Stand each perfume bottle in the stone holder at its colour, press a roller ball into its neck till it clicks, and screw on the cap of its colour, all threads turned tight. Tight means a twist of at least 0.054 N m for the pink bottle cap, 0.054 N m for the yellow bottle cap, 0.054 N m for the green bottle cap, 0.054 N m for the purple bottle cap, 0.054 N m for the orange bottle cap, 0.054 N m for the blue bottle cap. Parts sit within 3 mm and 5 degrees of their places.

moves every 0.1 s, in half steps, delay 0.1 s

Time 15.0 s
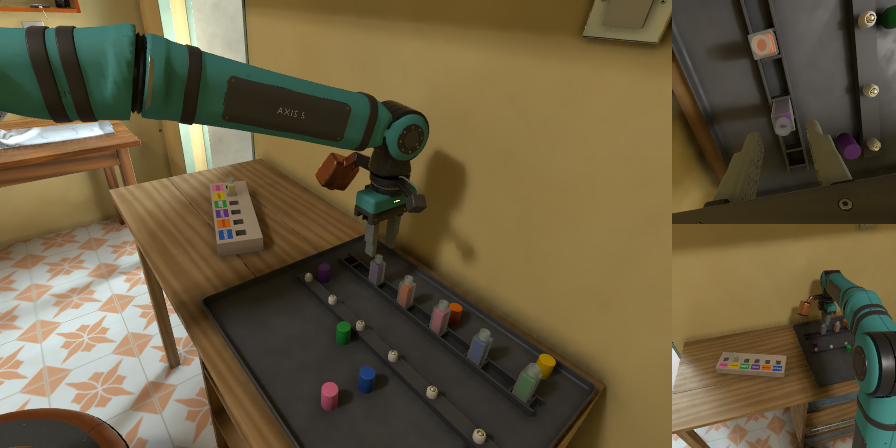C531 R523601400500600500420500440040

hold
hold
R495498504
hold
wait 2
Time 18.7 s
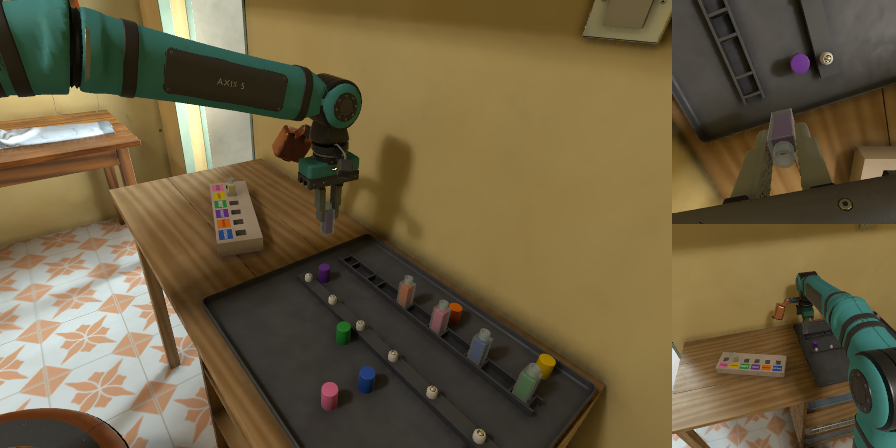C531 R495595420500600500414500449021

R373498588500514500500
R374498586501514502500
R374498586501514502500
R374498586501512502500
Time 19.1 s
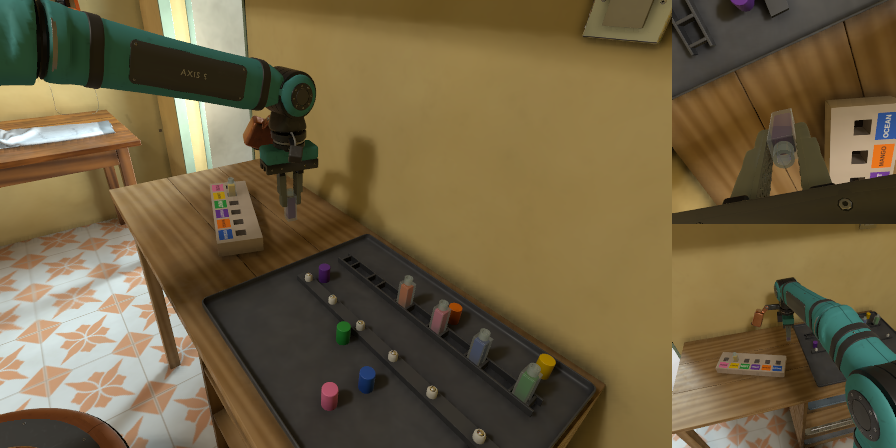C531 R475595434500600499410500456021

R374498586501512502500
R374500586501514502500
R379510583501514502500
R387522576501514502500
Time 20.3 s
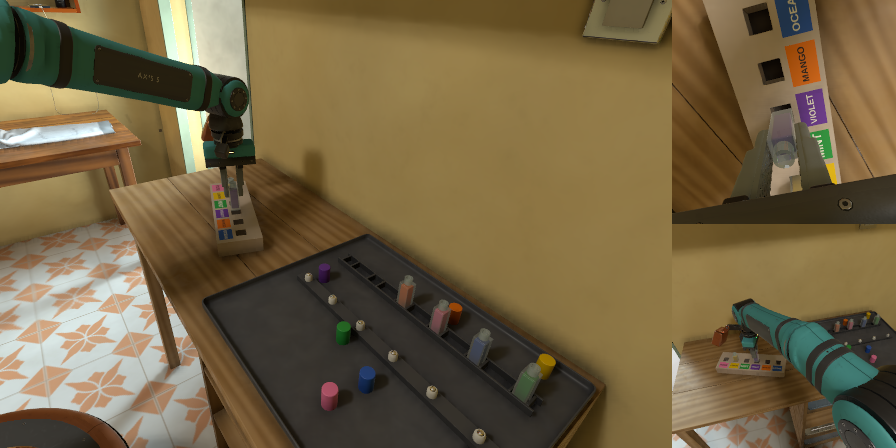C531 R440604458500600500405500470021

hold
hold
R502498496
hold
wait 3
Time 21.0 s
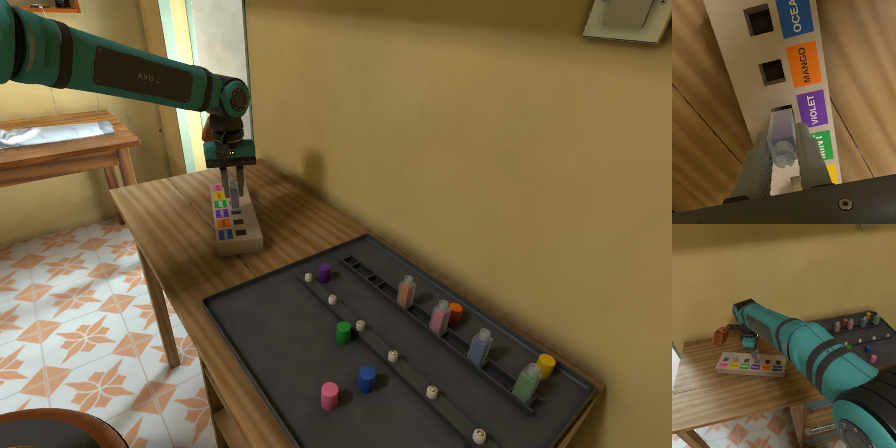C531 R441604457500600500405500470021

R500500497
R500506497
R500516497
R499524498
R499530498
R499532498
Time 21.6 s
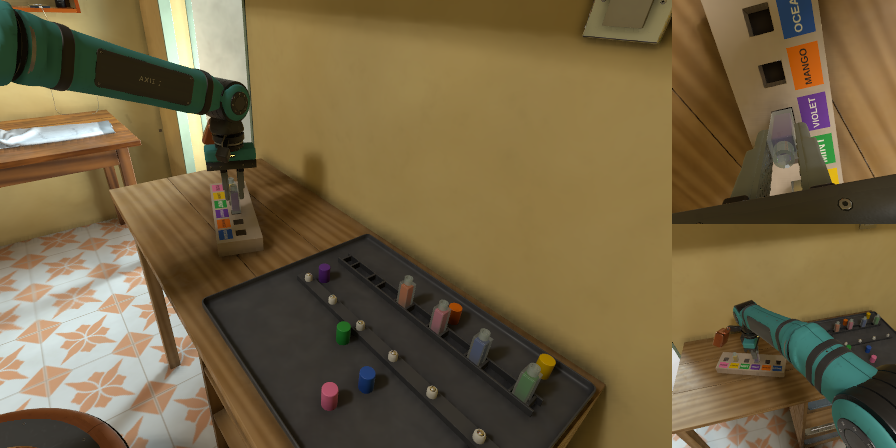C531 R441606457500600500405500470021

R499528498
R499522498
hold
R500504497
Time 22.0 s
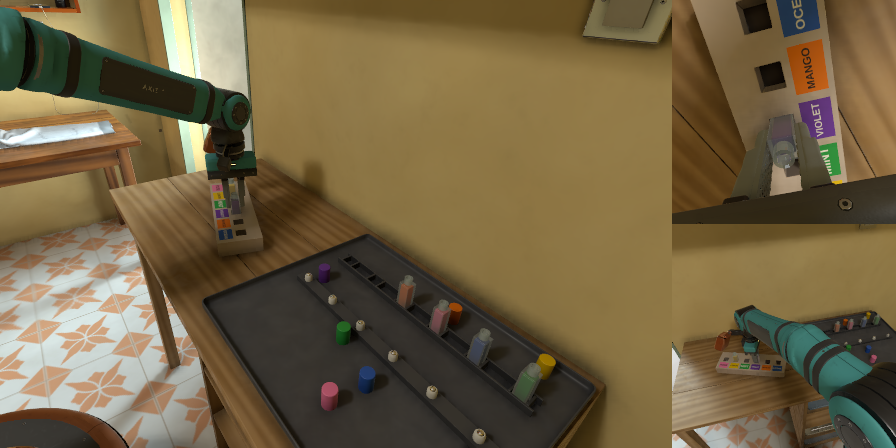C531 R441611457500600500405500470021

hold
hold
R500498500500500500513
hold
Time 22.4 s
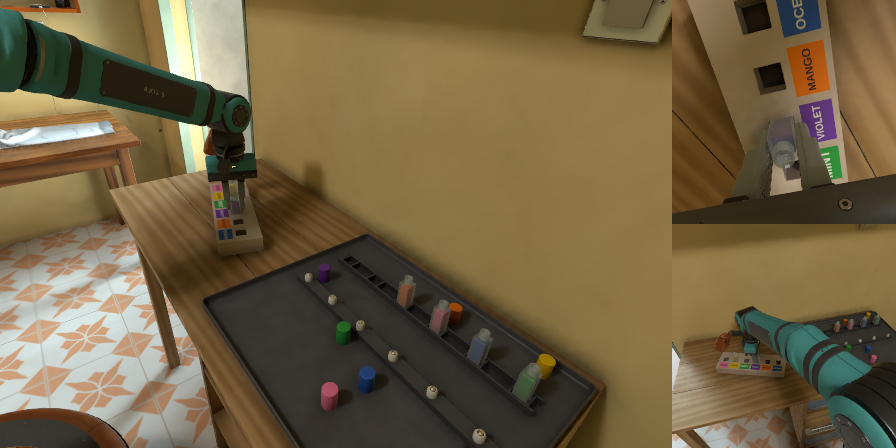C531 R441612457500600500405500470021

hold
hold
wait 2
R500474497
R502448496500500500506
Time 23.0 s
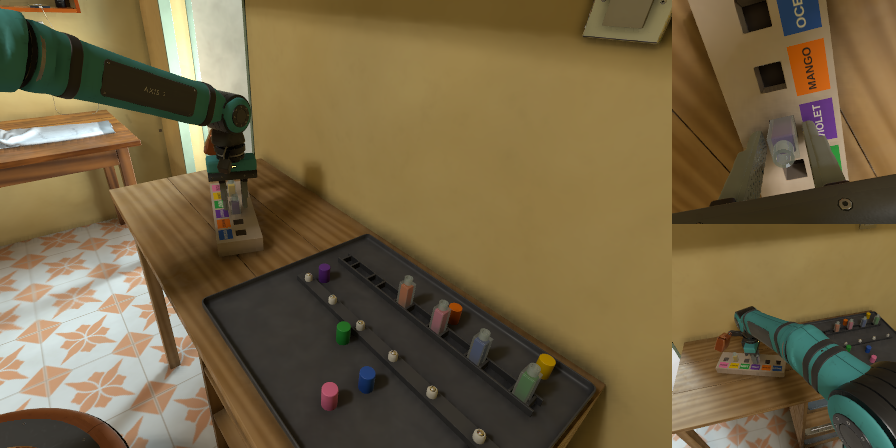C531 R441612458500600500405500470034

R510418490500498500500
R524404478500496500500
R552412456500492500500
R578432434500492500500
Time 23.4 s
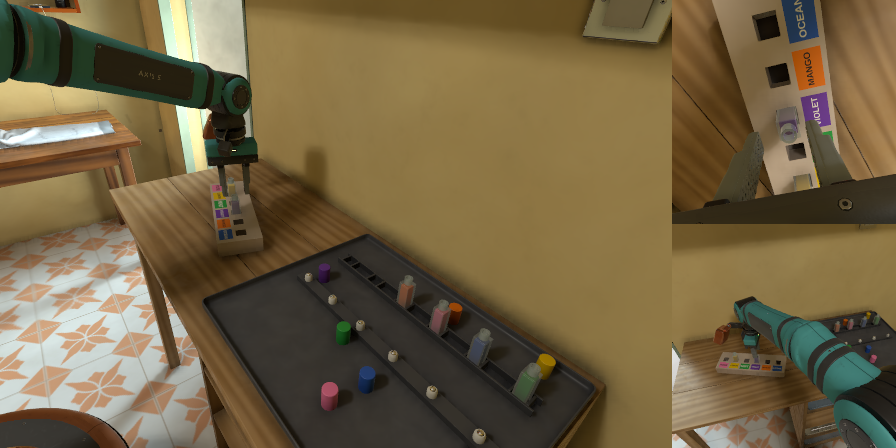C531 R443600456500600500405500468040

R599458419500490500500
R609476412500490500500
R612488409500490500500
R611494408500490500500
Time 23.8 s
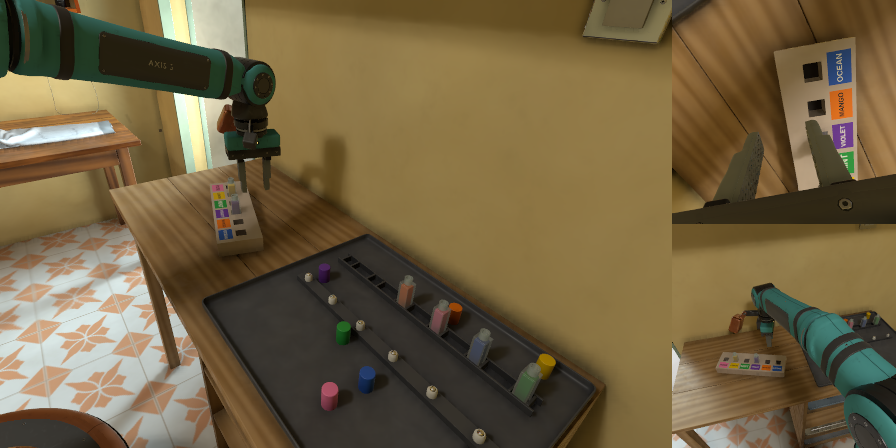C531 R458593444500600500407500463040

R612496406499490498500
R613498408499490498500
R613498408499490498500
R612500409499490498500
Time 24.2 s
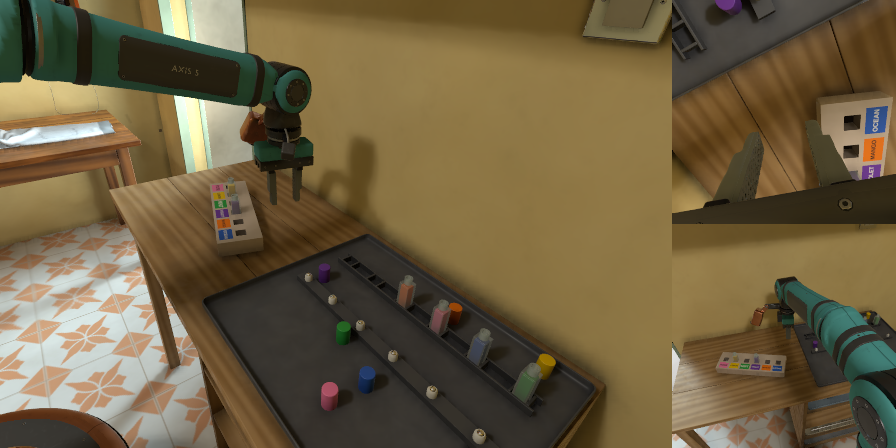C531 R477593430500600500409500458040

R612500409499490498500
R612498409499488498500
R612498409499488498500
R612498409500490500500
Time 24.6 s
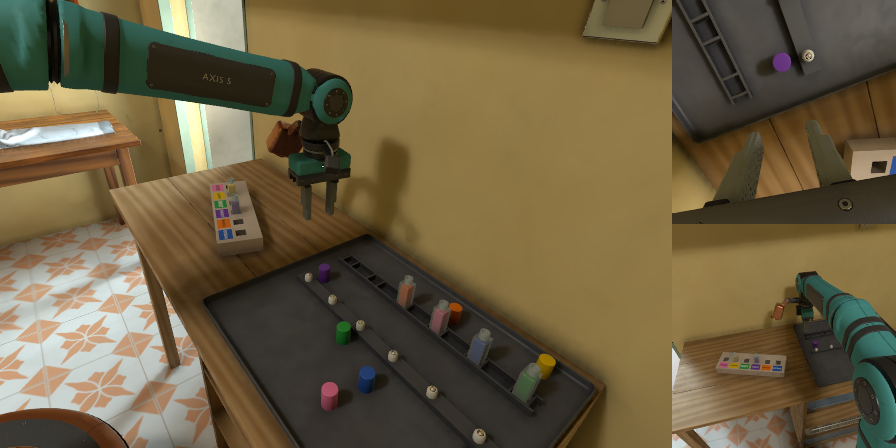C531 R495593415500600500412500452040

R612496409500490500500
R612498409499490498500
R612498409499490498500
R612502409499490498500
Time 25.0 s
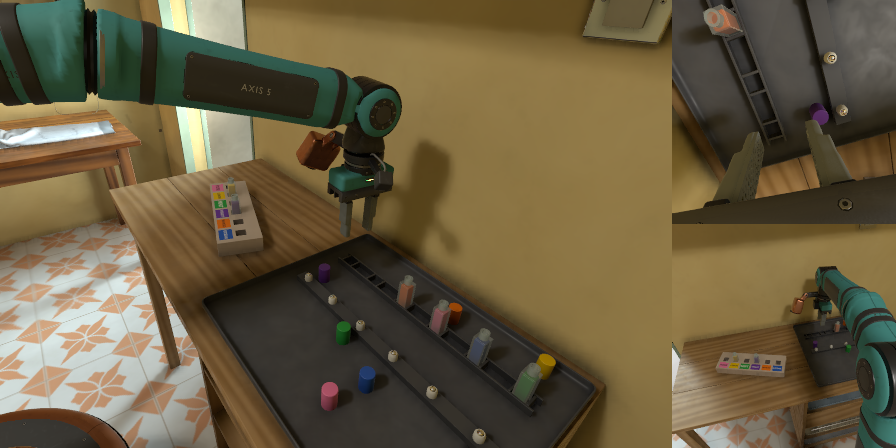C531 R513593401499600500415500447040

R607510413499490498500
R598524421499490498500
R573538441499490498500
R547548462
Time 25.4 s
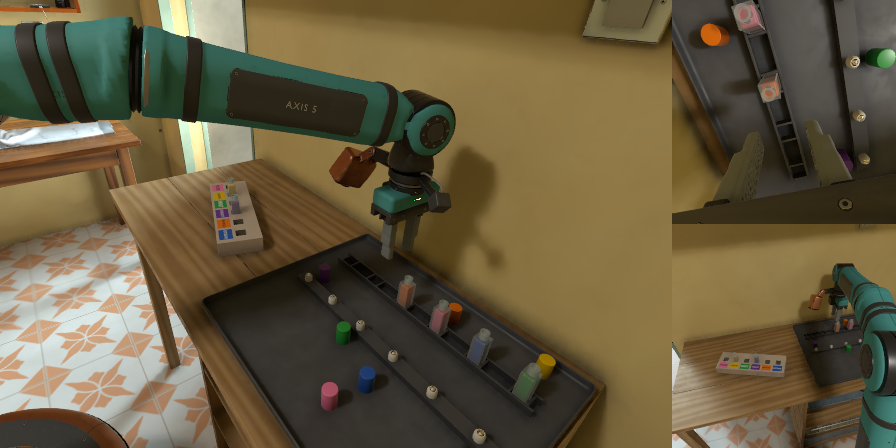C531 R531596388499600500418500443040

R520538481
R507522492
hold
hold
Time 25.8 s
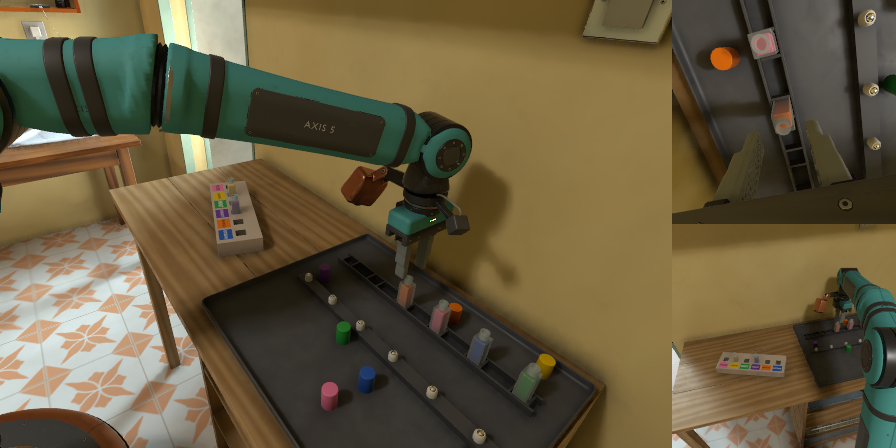C531 R535602384500600500419500441040

hold
R497496500500498500500
hold
hold
hold
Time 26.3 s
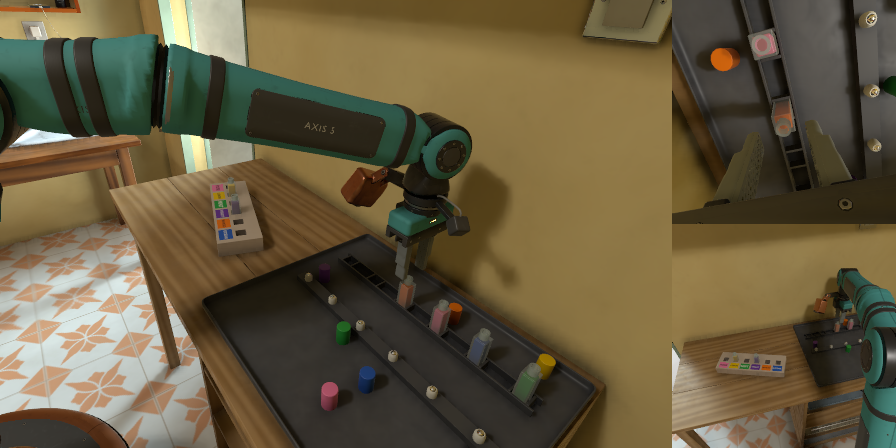C531 R535602384500600500420500440040

R497518503
R497538503
R497556503
R497558503
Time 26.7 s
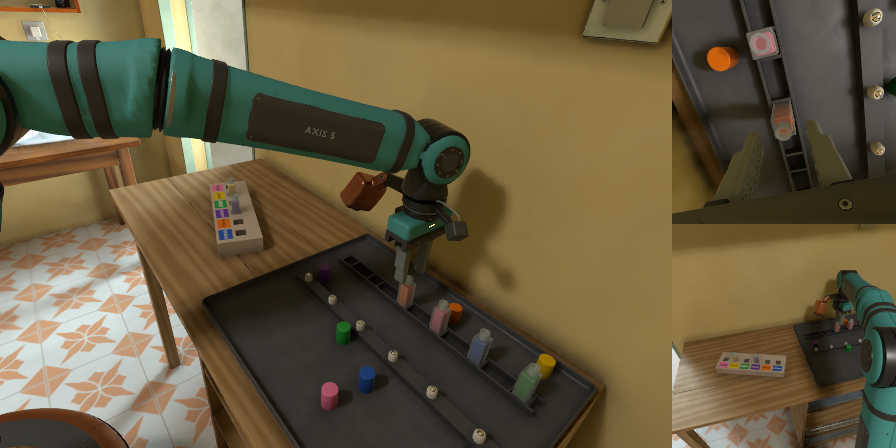C531 R535605384500600500420500440040

R497550500
R497538500
R497522500
hold
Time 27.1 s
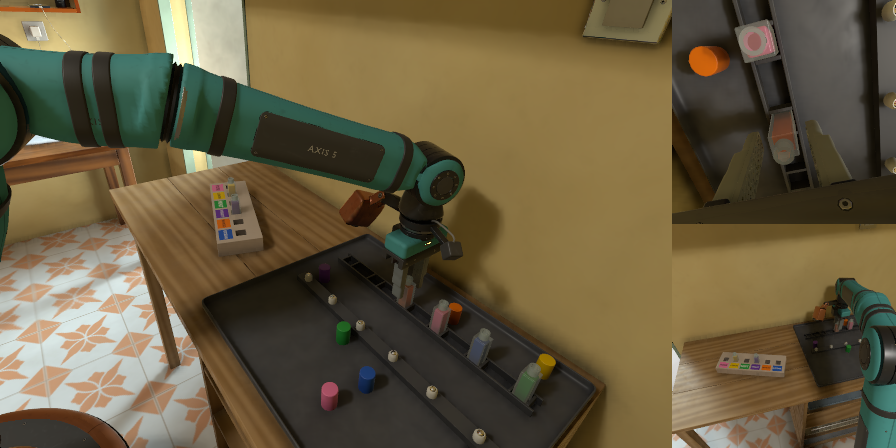C531 R535614384500600500420500440040

hold
R498496501500500500478
hold
hold
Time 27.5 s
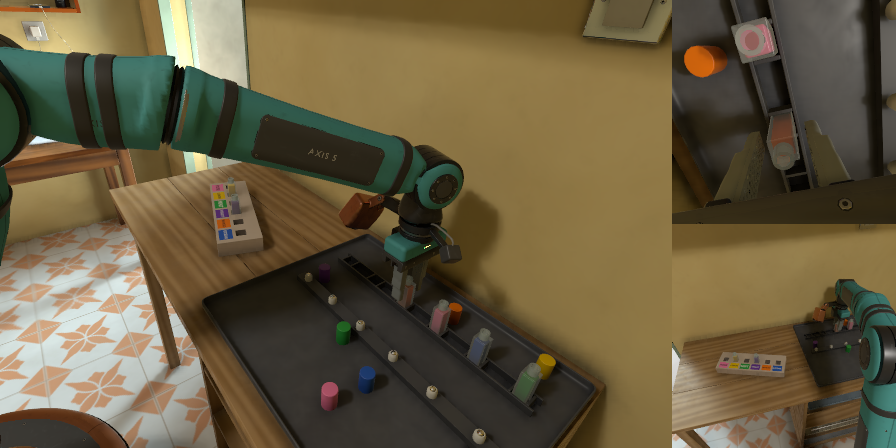C531 R535614384500600500420500440028

R497498500
hold
R497498500502500499495
hold
hold
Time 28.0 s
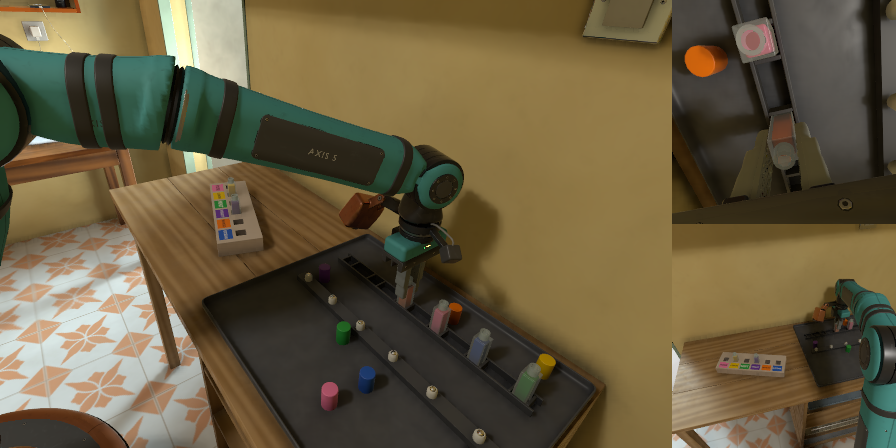C531 R535614384500600500420500440021

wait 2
R497474500
R496448501
R489414506500502500500
R476396515500506500500
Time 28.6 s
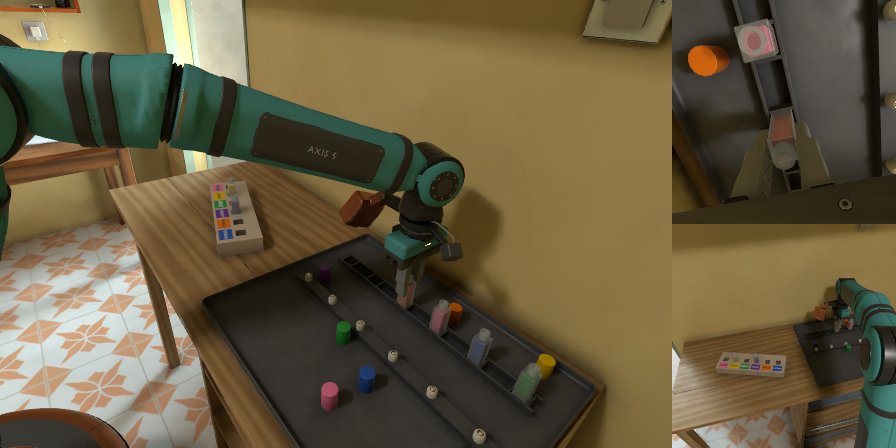C531 R535612384500600500420500440021

R447406536499508498500
R416428555499510498500
R391456573500510500500
R382478580500512500500
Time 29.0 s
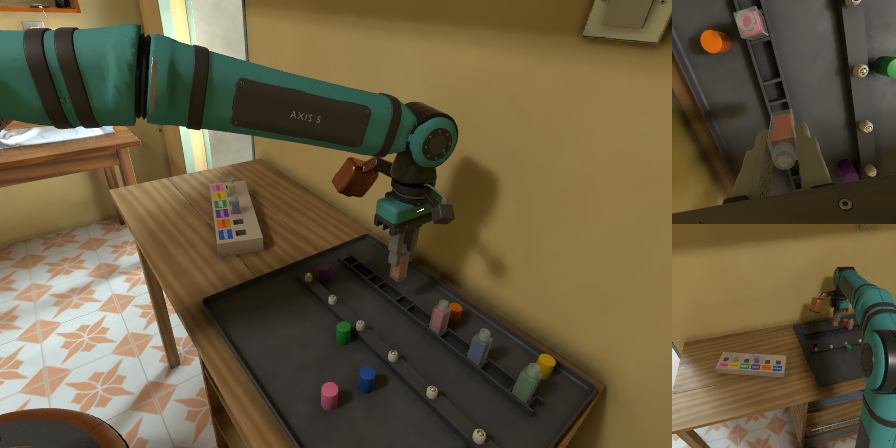C531 R529598389500600500418500443021

R379490583501512502500
R376496582500512500500
R376496582501510502500
R375496584501510502500
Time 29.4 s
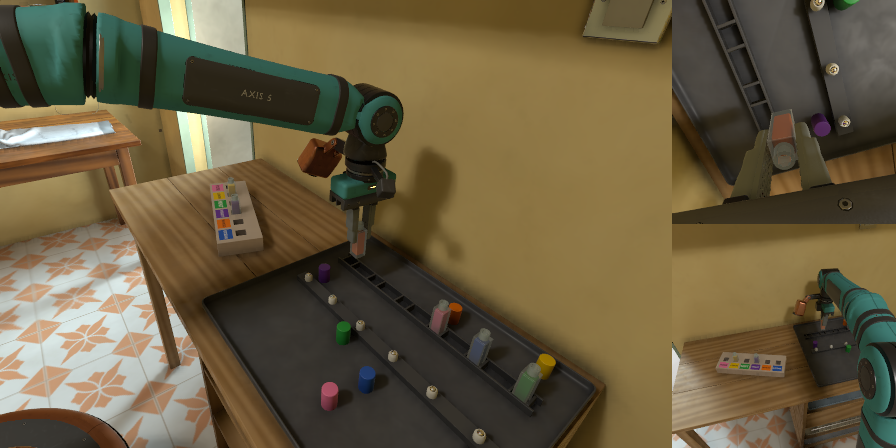C531 R510595402500600500414500449021

R375496584501510502500
R376498582500512500500
R376498582500512500500
R376498582501512502500
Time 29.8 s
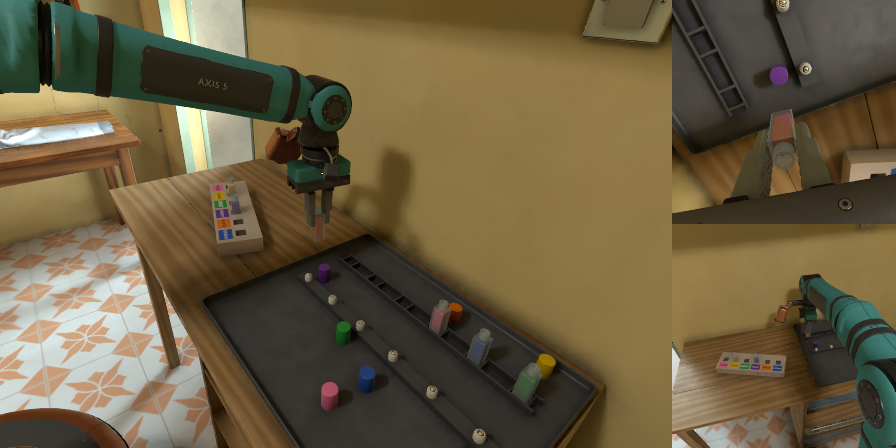C531 R490595415500600500411500454021

R376496582501512502500
R376498582501512502500
R377498584503512500500
R379500583503510500500
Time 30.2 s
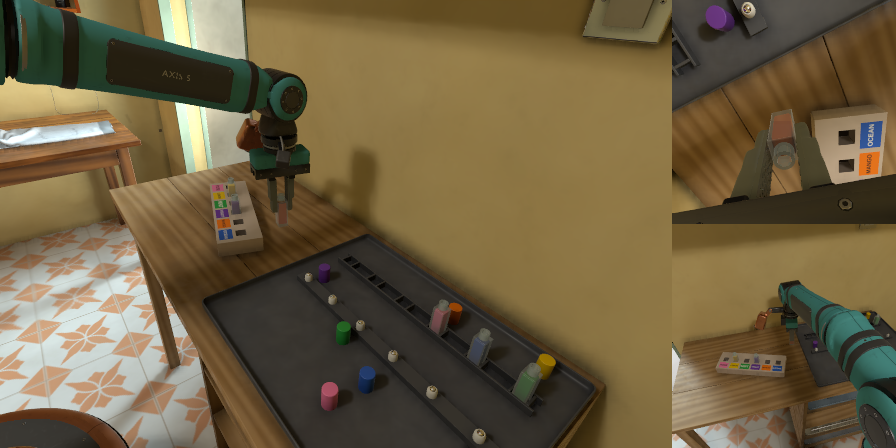C531 R470595428500600499408500460021

R382510580501510502500
R391522573500510500500
R416538555500510500500
R445548534501508502500
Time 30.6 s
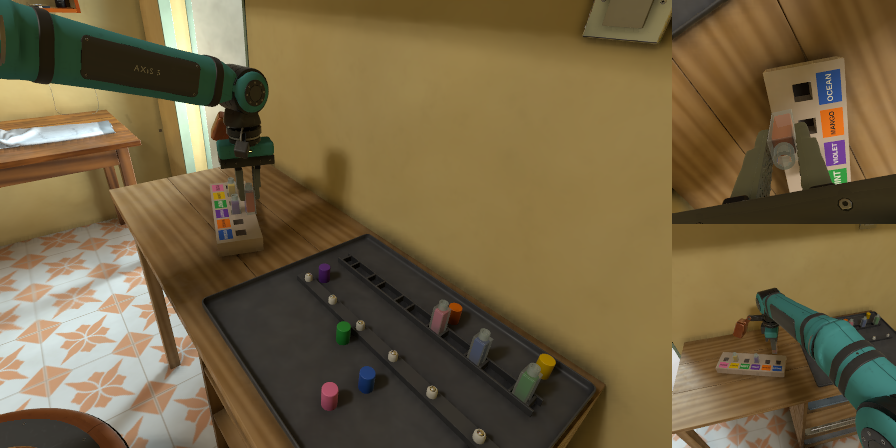C531 R452597441500600500406500466021

R473538517
hold
R497506500
R499500498
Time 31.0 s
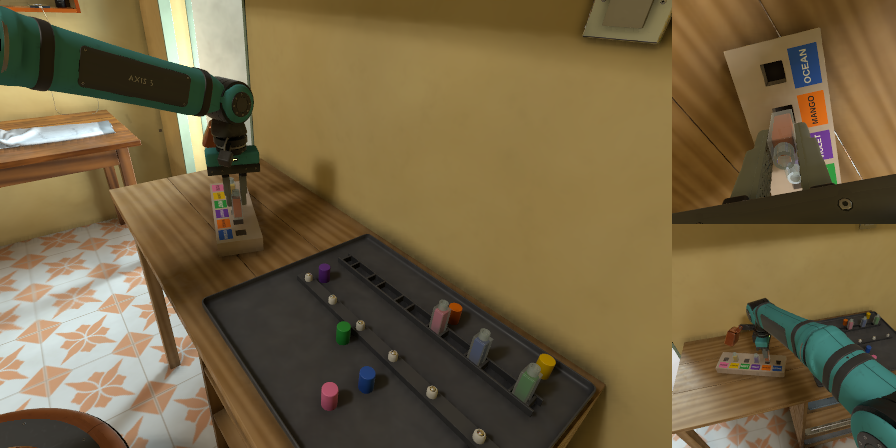C531 R445603445500600500405500469021

hold
hold
R502504499
R502510499
R500520497
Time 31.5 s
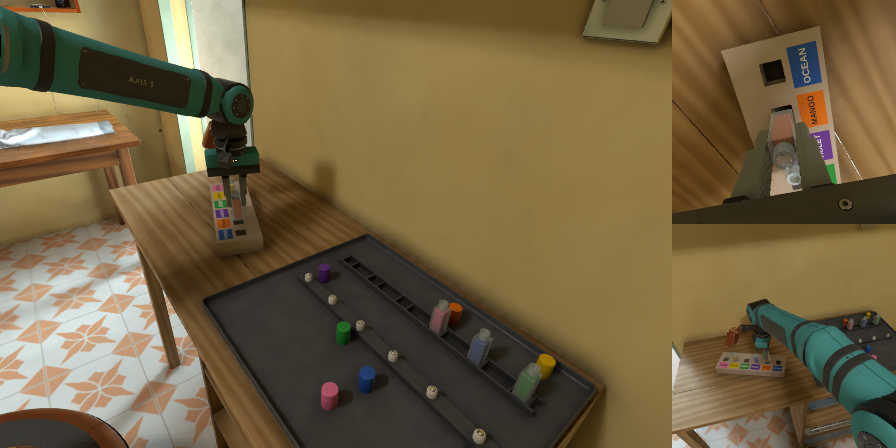C531 R445604445500600500405500469021

R499526498
R499530498
R499532498
R499528498
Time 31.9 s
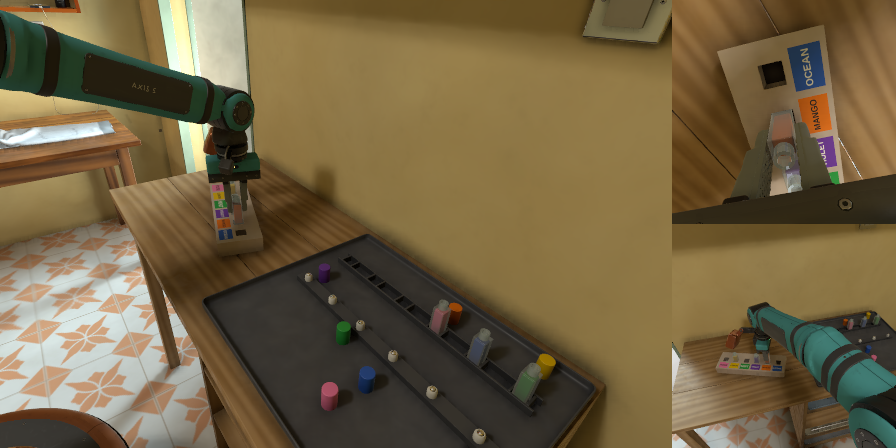C531 R445608445500600500405500469021

R499522498
hold
hold
hold
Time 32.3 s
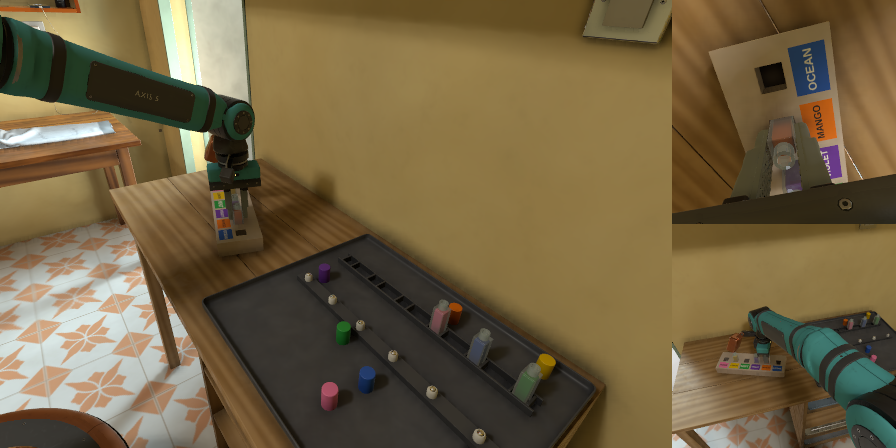C531 R445612445500600500405500469021

hold
hold
R500500497500500500513
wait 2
R499498498
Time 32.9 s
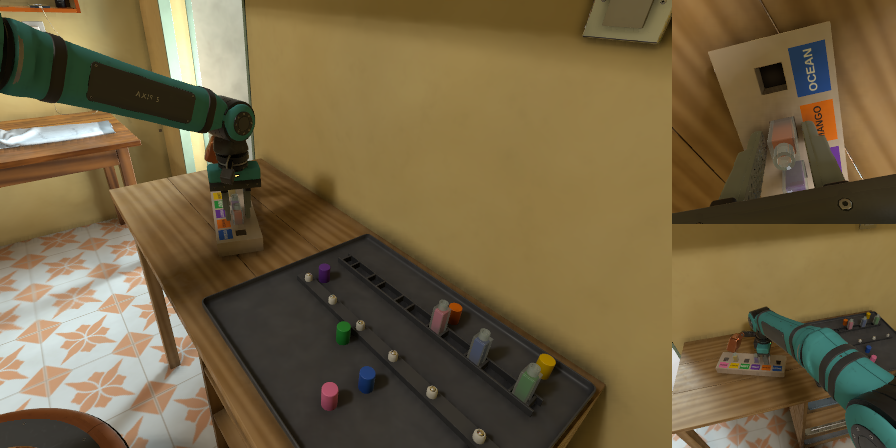C531 R445612445500600500405500469034

hold
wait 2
R499474498
R500450497500500500506
R507418492
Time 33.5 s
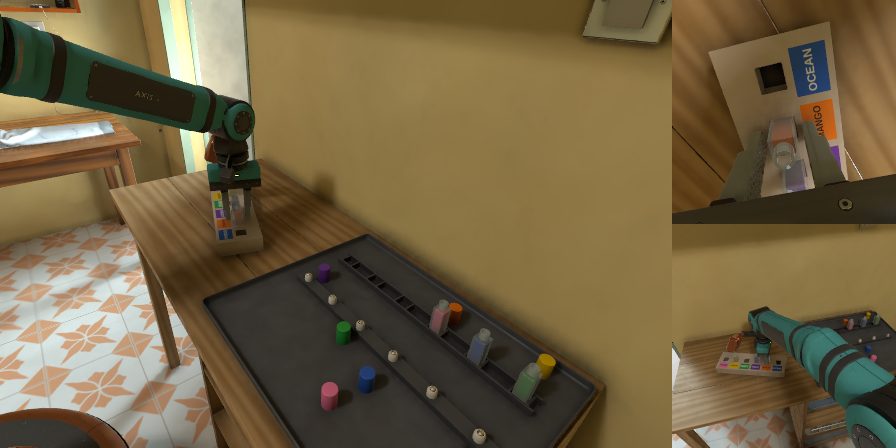C531 R445611445500600500405500469036

R519402482500498500500
R547408462502494499500
R576428441502492499500
R596456425500490500500
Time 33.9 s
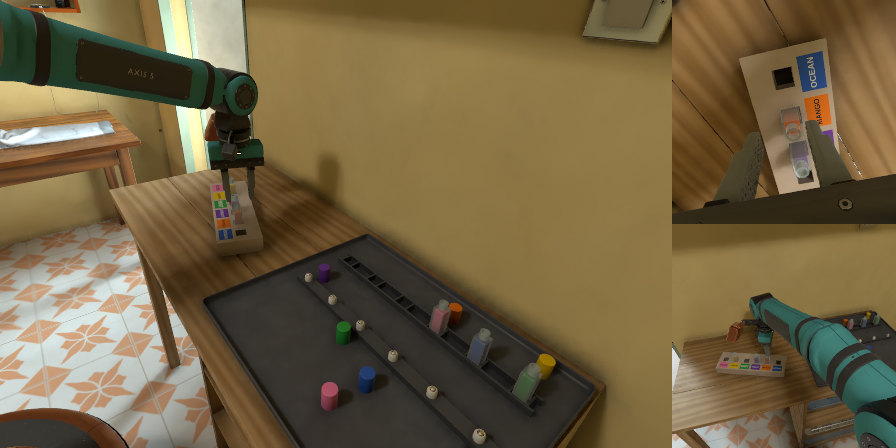C531 R449597442500600500405500467040

R607476416499490498500
R612490412499490498500
R613496411499492498500
R613498411499492498500
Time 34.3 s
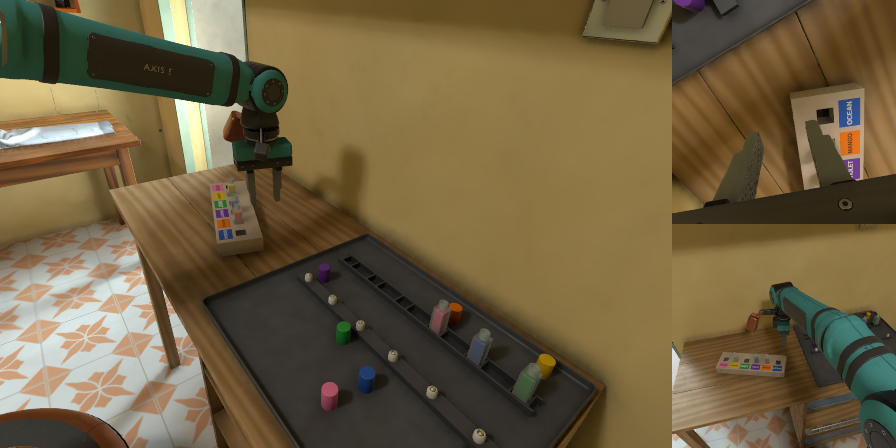C531 R466593430500600500407500462040

R612498412499490498500
R610498411499490498500
R612498412500490500500
R610498411500490500500
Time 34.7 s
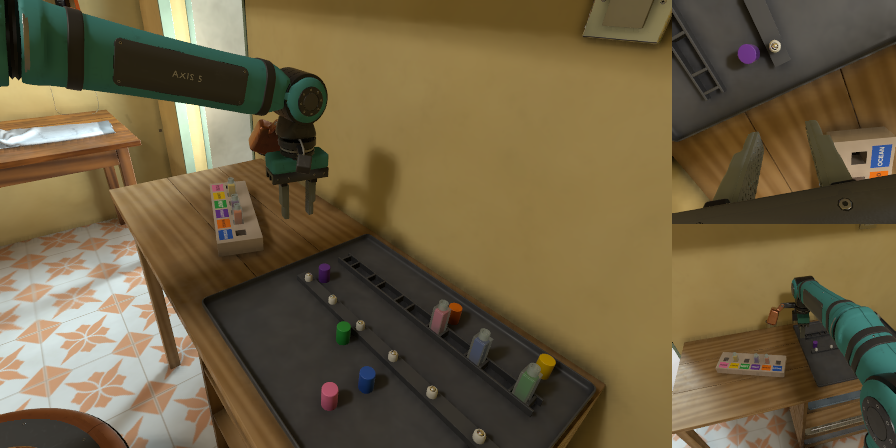C531 R484593416500600500410500457040

R612498412499490498500
R612498412499490498500
R612498412499492498500
R612498412499492498500
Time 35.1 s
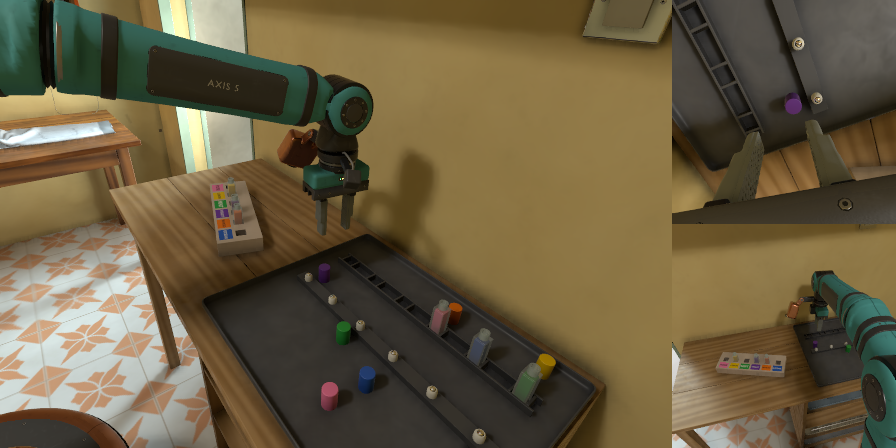C531 R502593402500600501412500452040

R612498412499492498500
R612498412499490498500
R610498413499490498500
R610498413499490498500
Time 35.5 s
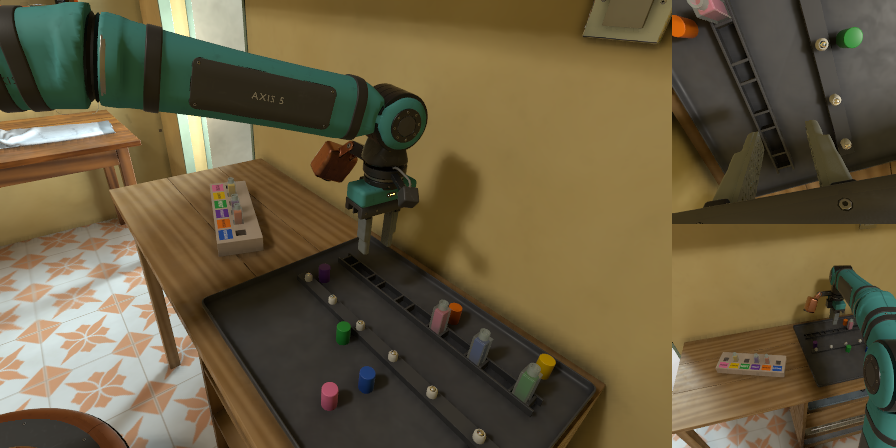C531 R521593388500600501415500448040

R608500415499490498500
R605510417499490498500
R596524422499490498500
R571540442
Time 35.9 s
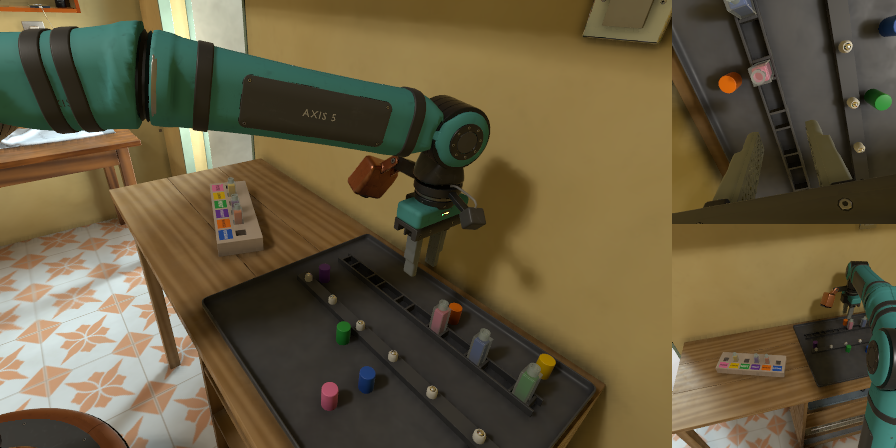C531 R539594375500600501418500443040

R545546463499494498500
R520536481
R507520492
hold
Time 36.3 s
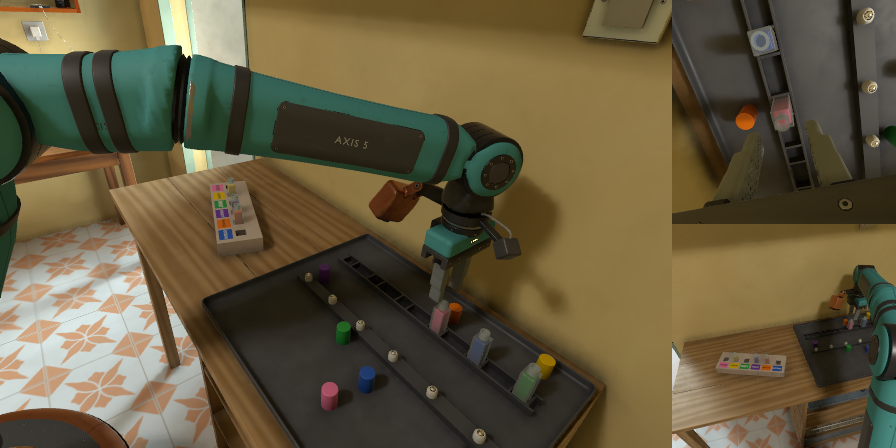C531 R547601368500600500420500441040

R497500500500500500500
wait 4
R497496503
R495496504
hold
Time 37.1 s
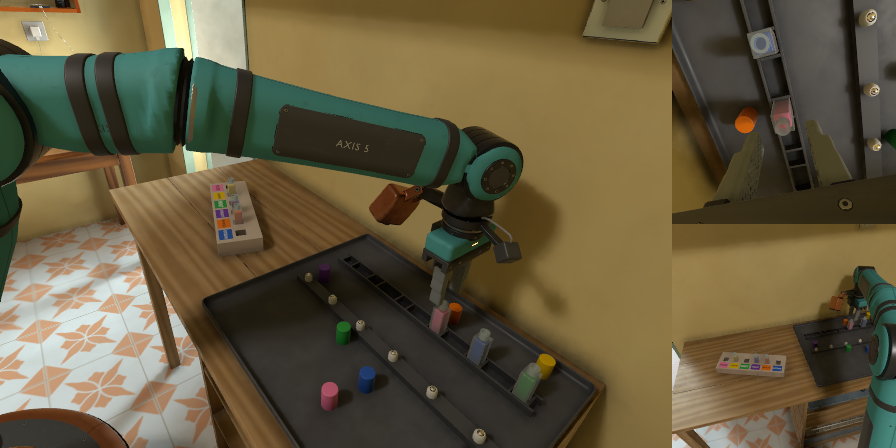C531 R547602368500600500420500441040

hold
R497496500
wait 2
R498516501500498500500
R500538500500496500500
